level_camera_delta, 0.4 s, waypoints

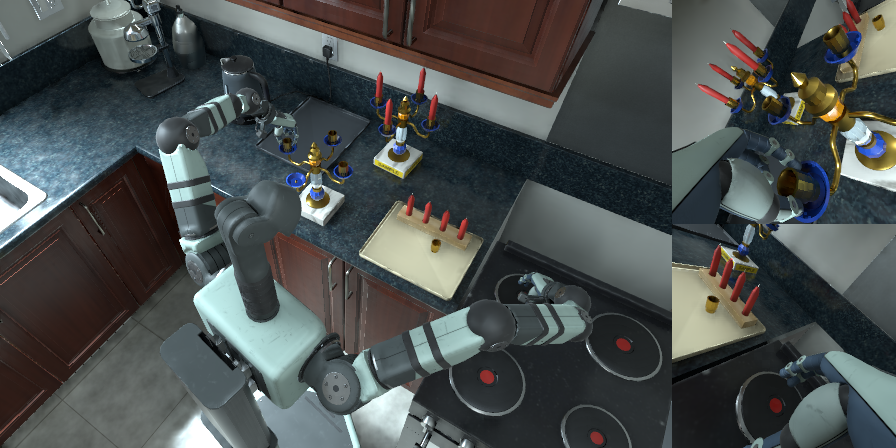R 464 1061 599, -25 97 7, 29 0 96, 74, tips 12 -4 104, 20 83 105, 5 83 105, -8 34 55. L -162 966 1086, -1 100 1, -90 -1 -44, 9, tips 2 -23 105, 23 -53 106, 5 -38 58, -8 -35 52. Base. Camera 1212, -1 78 62, 100 1 0

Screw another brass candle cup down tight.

R500500500500500500501t500499500i500499500m500500500r500500500 L500501500500500500498t492499499i507499500m500500500r500500500 B500500500
